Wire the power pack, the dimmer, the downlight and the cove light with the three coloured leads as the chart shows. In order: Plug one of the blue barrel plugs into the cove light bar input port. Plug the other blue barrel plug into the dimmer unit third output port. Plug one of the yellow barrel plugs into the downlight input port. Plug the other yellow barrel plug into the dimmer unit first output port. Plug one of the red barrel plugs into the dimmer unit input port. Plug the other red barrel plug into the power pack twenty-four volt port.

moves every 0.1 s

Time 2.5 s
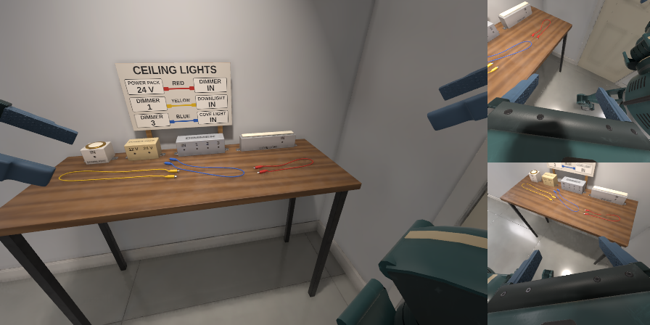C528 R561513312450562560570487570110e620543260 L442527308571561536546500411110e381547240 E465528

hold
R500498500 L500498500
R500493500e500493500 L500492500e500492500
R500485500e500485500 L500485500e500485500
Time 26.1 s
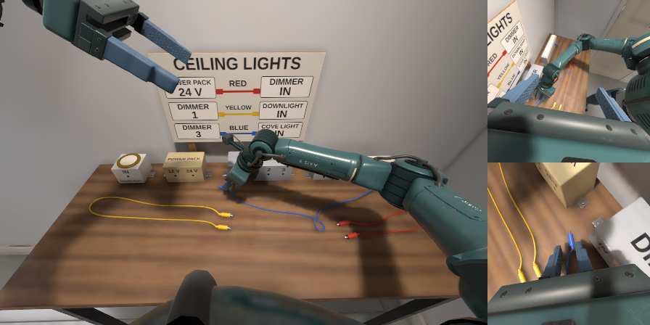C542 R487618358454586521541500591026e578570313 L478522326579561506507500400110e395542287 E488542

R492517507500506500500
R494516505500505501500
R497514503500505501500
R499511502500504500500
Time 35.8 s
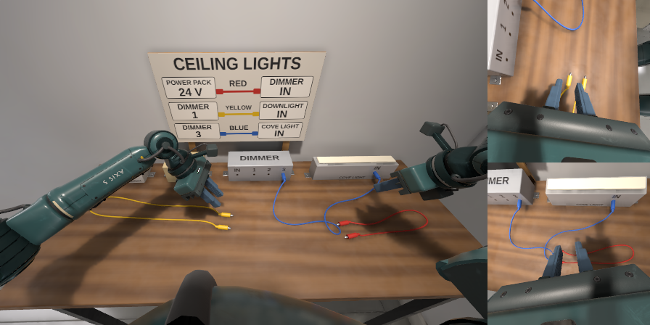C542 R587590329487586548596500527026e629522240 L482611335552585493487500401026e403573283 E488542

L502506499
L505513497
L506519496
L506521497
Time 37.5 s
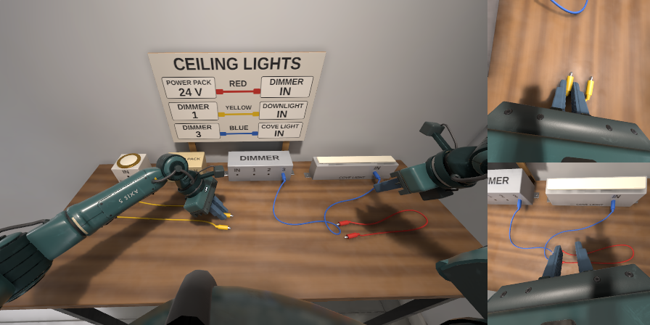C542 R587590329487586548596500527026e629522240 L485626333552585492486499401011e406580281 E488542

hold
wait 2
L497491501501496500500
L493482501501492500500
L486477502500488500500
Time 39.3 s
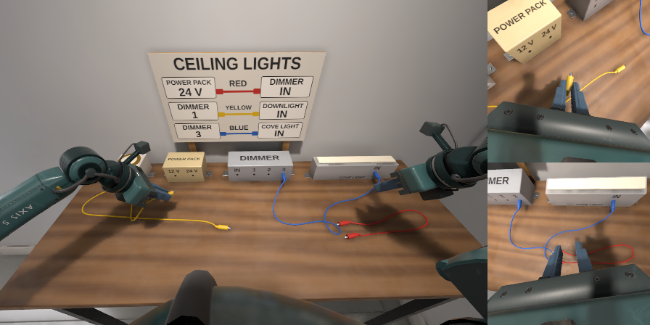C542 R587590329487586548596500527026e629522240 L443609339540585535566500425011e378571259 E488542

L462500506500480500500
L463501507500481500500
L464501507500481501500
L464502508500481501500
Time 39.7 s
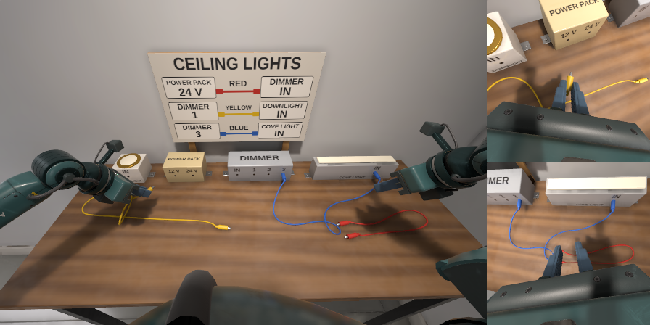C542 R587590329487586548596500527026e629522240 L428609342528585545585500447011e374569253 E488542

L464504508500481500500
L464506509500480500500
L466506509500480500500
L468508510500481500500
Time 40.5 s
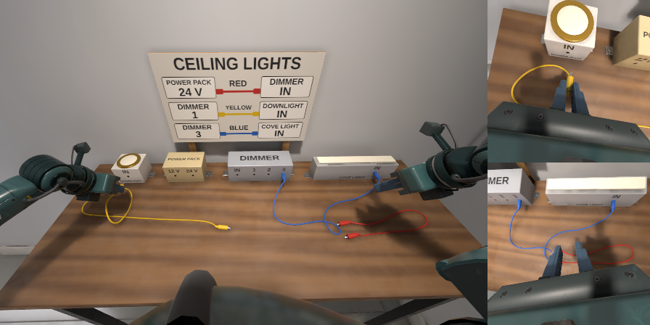C542 R587590329487587548596500527026e629522240 L403616350503585552600500495011e375570251 E488542

L495509507500494500500
L498505504500497500500
hold
L500500500
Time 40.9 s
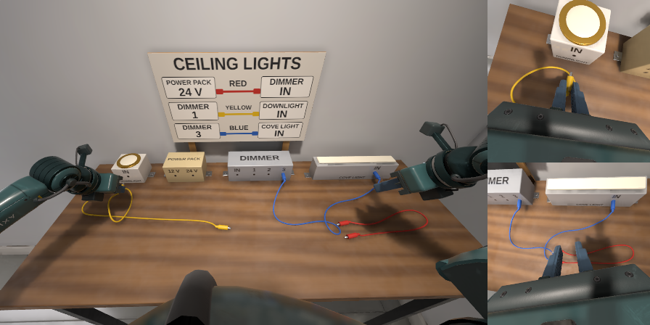C542 R587590329487586548596500527026e629522240 L402618352499585552600500501011e376572253 E488542

hold
L500500501
L500501505
L500501510
L499501514501499500500
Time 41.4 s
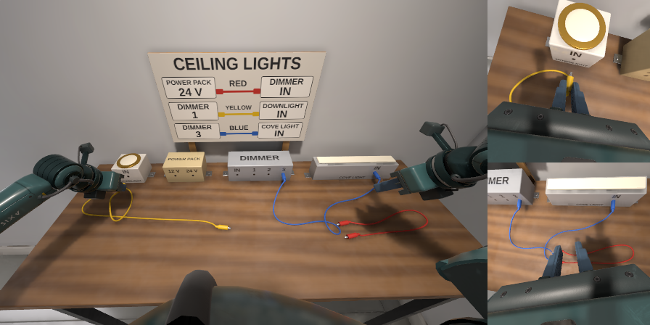C542 R587590329487587548596500527026e629522240 L402619355499585552600500501011e377572254 E488542

L499501516
L499501514
L500500512
L500500509
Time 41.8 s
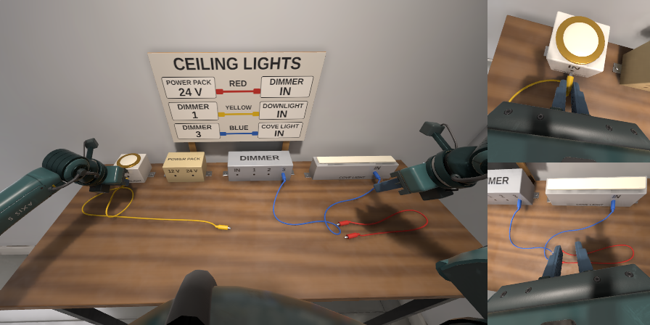C542 R587590329487587548596500527026e629522240 L402619361499585553600500502011e380573259 E488542

L500500506
L499500504
L499500504
hold
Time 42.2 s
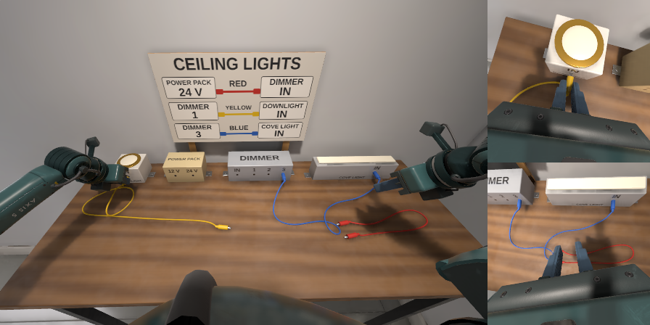C542 R587590329487586548596500527026e628522241 L402619362499585552600500501011e380573261 E488542

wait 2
L499500505
L499500507502500500500
L499500509
L499499510
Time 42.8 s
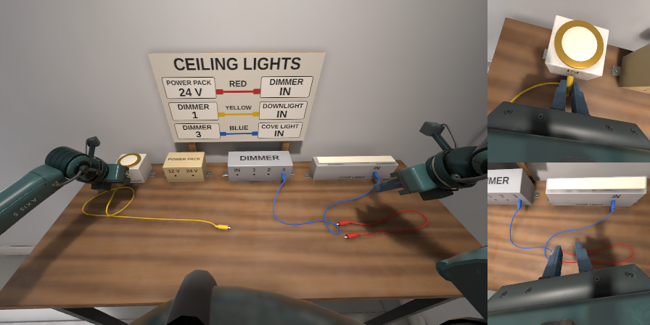C542 R587590329487586548596500527026e628522241 L402619362499585553600500501011e381573261 E488542

L499499511
L499499513
hold
hold
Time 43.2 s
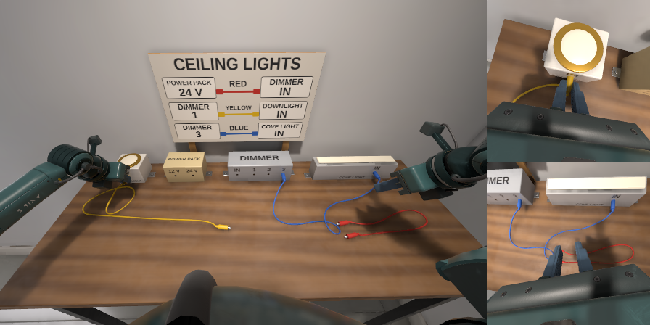C542 R587590329487586549596500527026e628522241 L402619364499586552600500501011e382573263 E488542

hold
L499499504502499500500
L500500500500499500500
L500500499
hold
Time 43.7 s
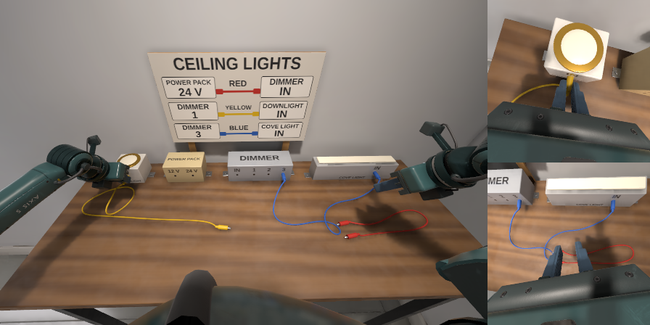C542 R587590329487587548596500527026e629522240 L402619363499586552600500502011e382573262 E488542

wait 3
L500500498
hold
hold
L500500498499500500515
hold
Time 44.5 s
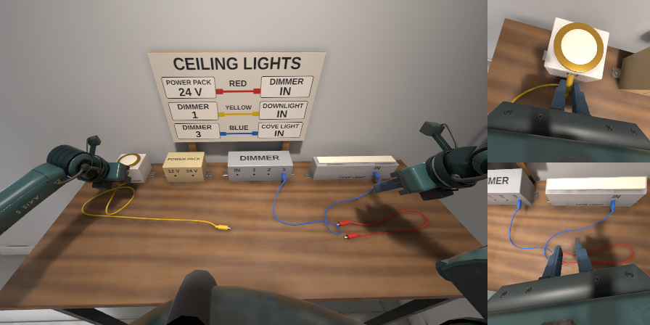C542 R587590329487587548596500527026e629522240 L402619363499586552600500502017e381573262 E488542

hold
hold
hold
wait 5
L503492495501504500500
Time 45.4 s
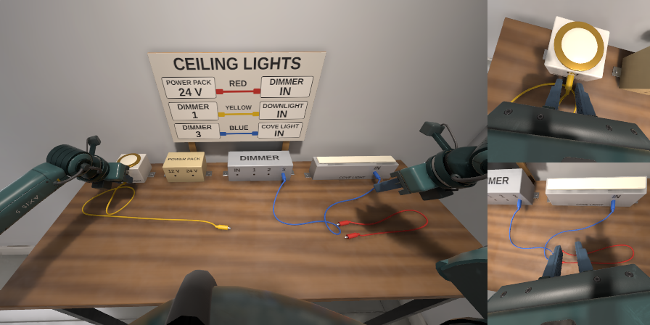C542 R587590329487587548596500527026e629522240 L402619363499586551600500502026e381573262 E488542

L507484490501509500500
L513480486500513500500
L519481484500516500500
L525485483500518500500
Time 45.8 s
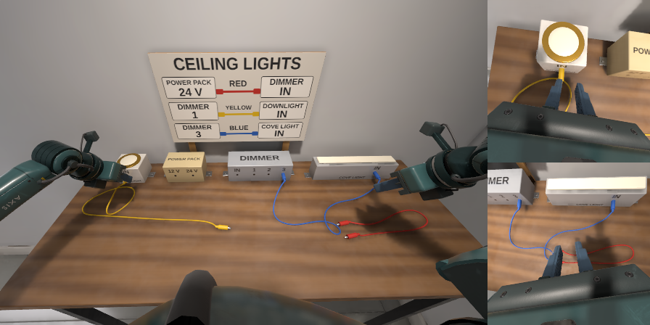C542 R587590329487587548596500527026e629522240 L407612357508585552599500485026e378570258 E488542

L528488482500519500500
L530491483500519500500
L530493484500519500500
L532495484500519499500
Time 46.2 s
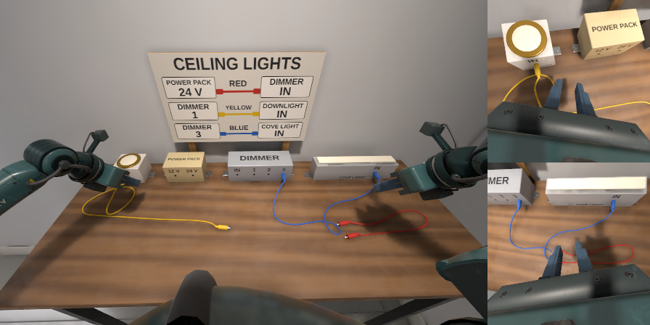C542 R587590329487587548596500527026e629522240 L418607350521585548591501459026e376568256 E488542

L532495484500519499500
L533496484500520500500
L533497485500519500500
L533499485500519500500
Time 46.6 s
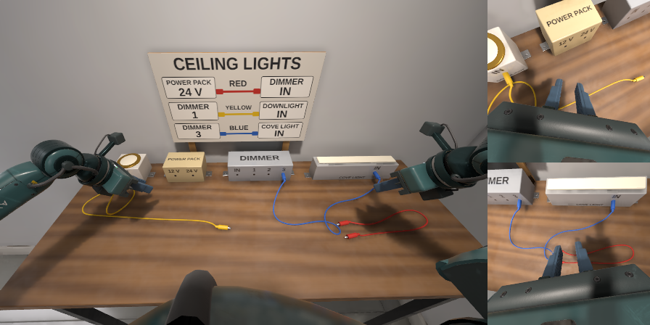C542 R587590329487587548596500527026e629522240 L432606343533585541576501436026e376569256 E488542

L533499485500519499500
L533500486500519499500
L533501486500519500500
L534502486500519500500
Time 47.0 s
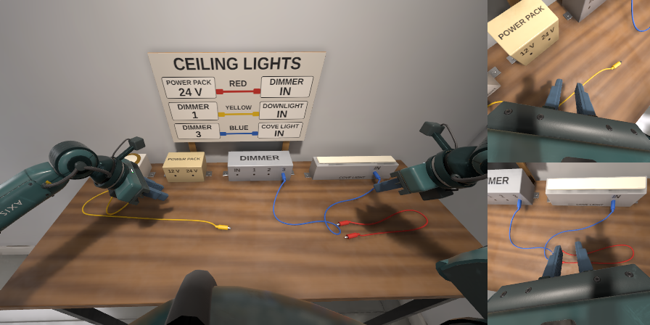C542 R587590329487587548596500527026e629522240 L446606337544585530556500417026e379570260 E488542

L533503486500519500500
L533504486500519499500
L533504487500519499500
L532505488500519500500
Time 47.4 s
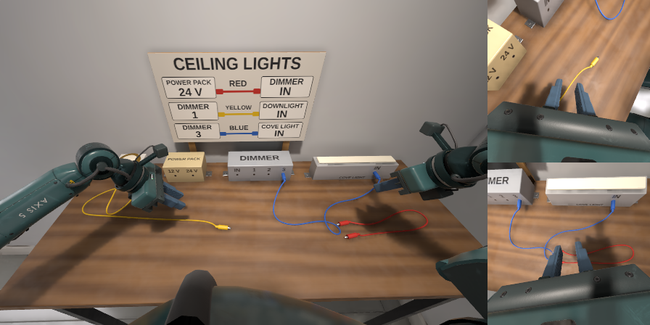C542 R587590329487587548596500527026e629522240 L459607331551584517531500405026e383573265 E488542

L532507488499519500500
L531509488499519500500
L529510488500518500500
L525511490500516499500
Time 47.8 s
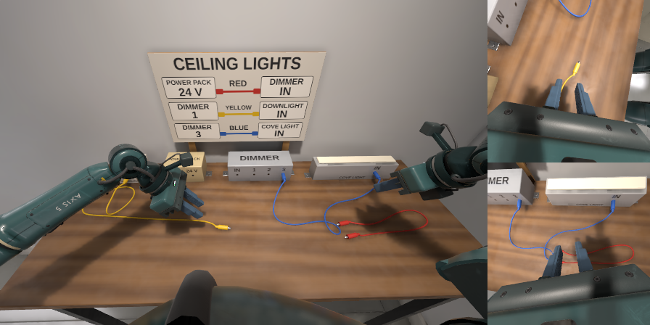C542 R587590329487587548596500527026e629522240 L472611326553585502504500400026e391575272 E488542

L521512493500514499500
L514512496500511500500
L509510497500508500500
hold
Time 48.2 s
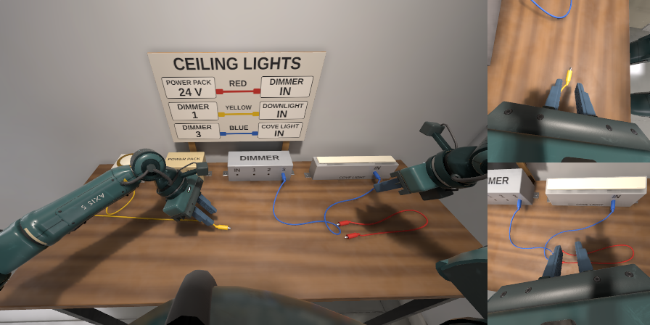C542 R587590329487587548596500527026e628522240 L478615324553584494489500401026e396578275 E488542

hold
hold
L505506500
L510512499
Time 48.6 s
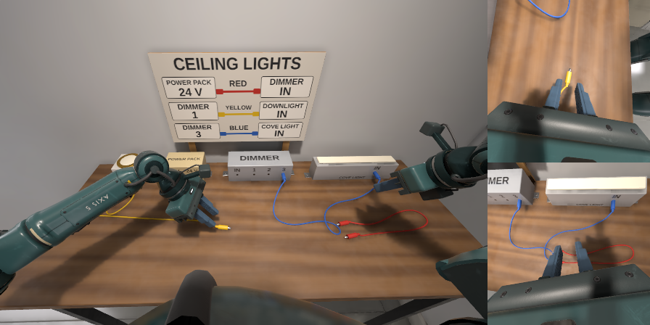C542 R587590329487586548596500527026e629522240 L480617323553584492487500401026e396578275 E488542

L512516499
L510517500
L506517500
L504514499
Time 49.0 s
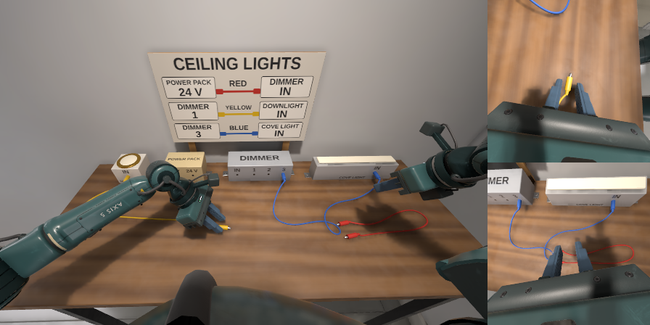C542 R587590329487587548596500527026e629522240 L484623323553584492486500401026e400581275 E488542

L501511500
L500508500
L500504500
hold
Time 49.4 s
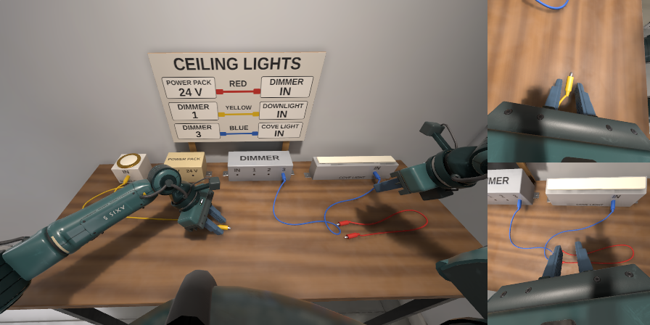C542 R587590329487586548596500527026e629522240 L484626323554584493487500401026e400582275 E488542

L500502500500500501474
hold
hold
hold
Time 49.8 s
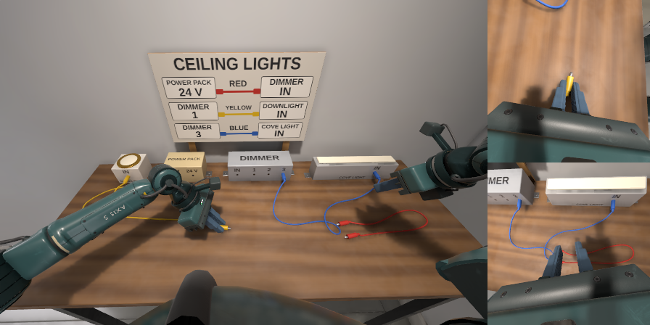C542 R587590329487586548596500527026e629522240 L484626323553585492486500401011e400582275 E488542

hold
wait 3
L501493501500496500500
L502484502500492500500
L505477504501488499500
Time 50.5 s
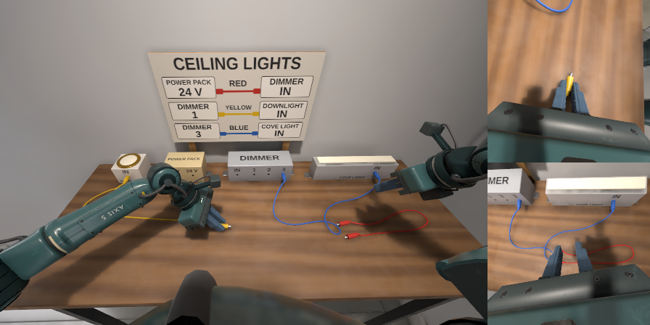C542 R587590329487587548596500527026e629522240 L484623323553585495492500400011e399581275 E488542

L506477506500485500500
L508481508500482500500
L510484509500481500500
L511487510500481500500
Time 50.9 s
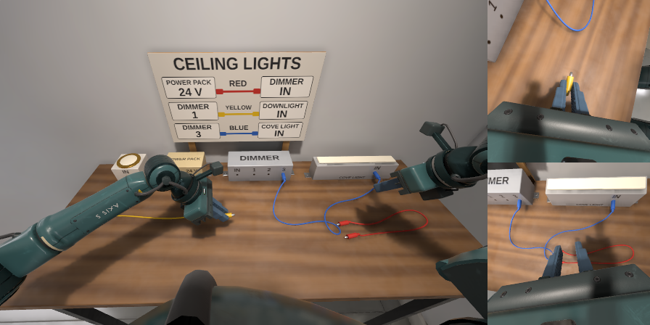C542 R587590329487587548596500527026e629522240 L488615326553584509516500401011e399580276 E488542

L510489510500481500500
L510491511500480500500
L511492511500480500500
L511494511500481500500
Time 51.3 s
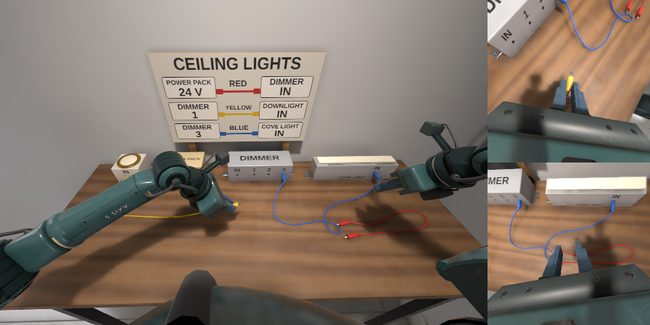C542 R587590329487586548596500527026e629522240 L492611331548585523543500410011e403580279 E488542

L511496511500481500500
L511497512500480500500
L511498512500480500500
L511498513500480500500
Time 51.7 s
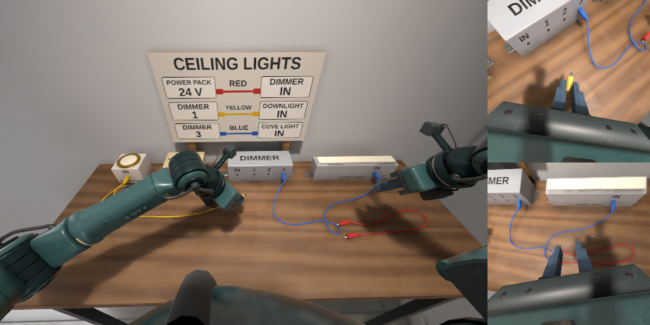C542 R587590329487587548596500527026e629522240 L497609336540584536567500425011e410582282 E488542

L511499513500481500500
L511500513500481500500
L511502513500480500500
L511503514500480500500
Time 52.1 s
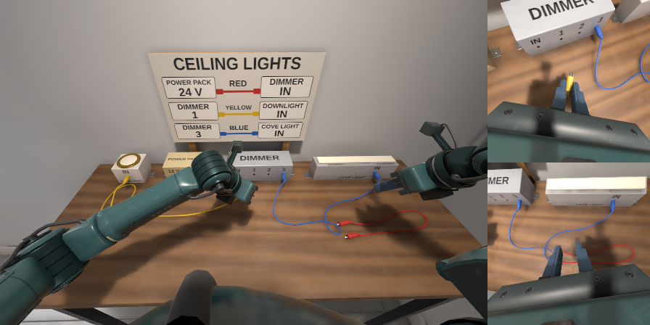C542 R587590329487587548596500527026e629522240 L501609340530585544583500444011e420583285 E488542

L511504514500481500500
L510505515501481500500
L510506515501481500500e524492511
L509508515500481500500e522485514
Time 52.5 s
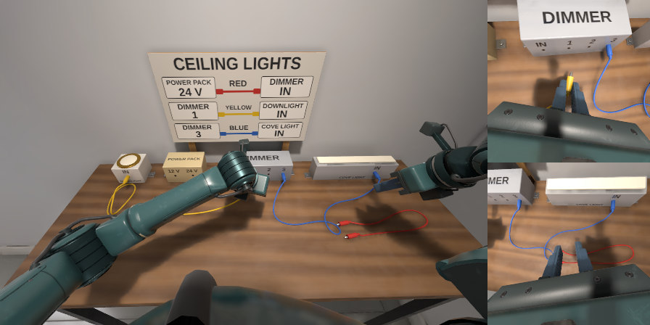C542 R587590329487587548596500527026e629522240 L506611347515584552596500472011e431583288 E488542

L508509516500482500500e521484513
L506511515500484500500e520486510
L505511513500487500500e517488508
L503511511500491500500e512491505
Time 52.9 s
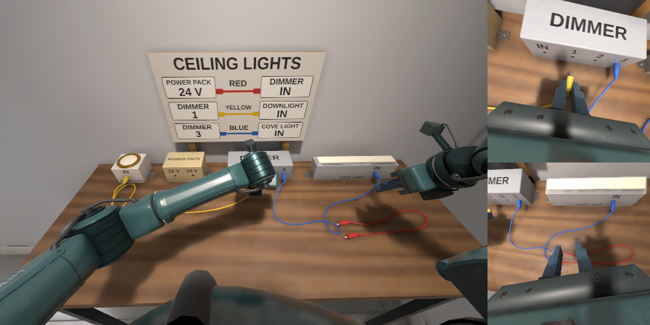C542 R587590329487586548596500527026e628522240 L509616353502584554600500495011e439576293 E488542

L501509508500494500500e508494503
L500505504e504496502
L500502501
hold
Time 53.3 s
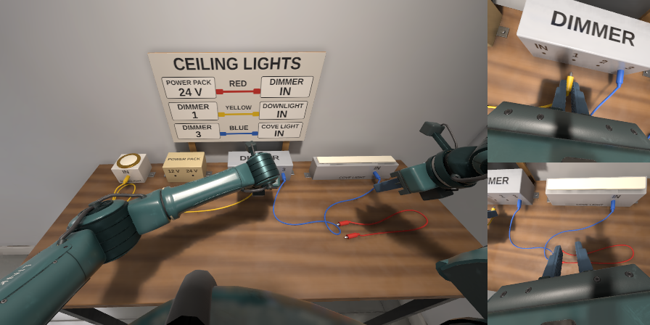C542 R587590329487586548596500527026e629522240 L509618355499584554600500501011e441575294 E488542

hold
L500500504500499500500
L500501508e503493504
L500500511500499500500e504490505
L499500511500499500500e504490505
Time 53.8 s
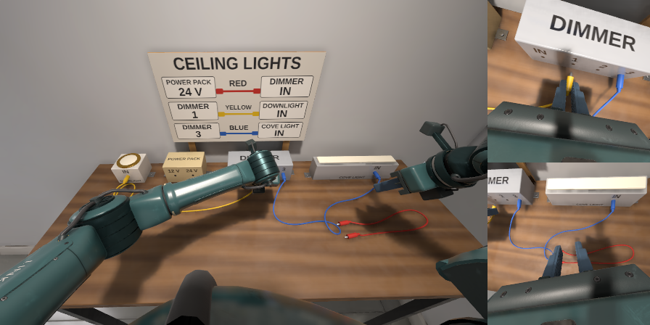C542 R586590329487587548596500527026e628522240 L509619358498584554600501502011e442572295 E488542

L500500510e504490504
L500500509e503491504
L500499507e502492504
L500500505e502493503
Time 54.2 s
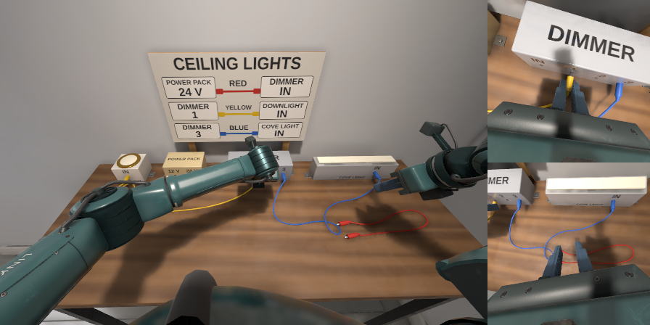C542 R587590329487587548596500527026e629522240 L509618362498584554600500503011e444569296 E488542

L500500504
L500500504
hold
hold
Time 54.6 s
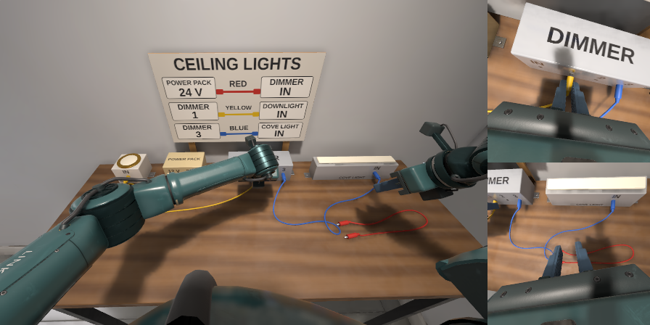C542 R587590329487586548596500527026e629522241 L509619363498585553600501503011e444568297 E488542

hold
L500500505
L500499507
L500499508
L499499509
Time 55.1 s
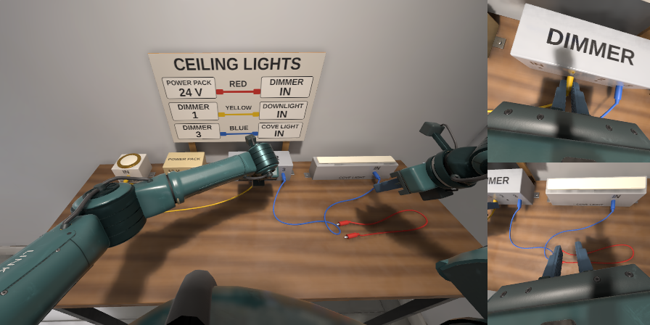C542 R587590329487586548596500527026e629522241 L509619364498585552600501503011e445567297 E488542

L499498510
L499498510
hold
hold
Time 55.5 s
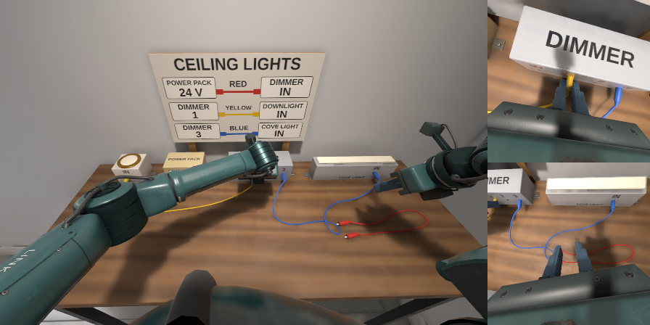C542 R587590329487586549596500527026e629522241 L509619364498586552600501503011e446567297 E488542

hold
L500499504501500500500
L500500500500500500500
L500500499
hold
